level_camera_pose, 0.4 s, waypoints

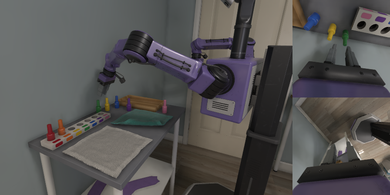R 349 196 1195, 0 100 1, 63 1 -78, 34. L -251 264 933, -38 91 18, -43 -1 -90, 30. Base. Camera 390, 1 29 96, 100 -2 0
R587549549500600501563501422034 L437566483462591518457499410030 B500500500

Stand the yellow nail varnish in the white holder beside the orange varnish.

L441569494462591518456500410030
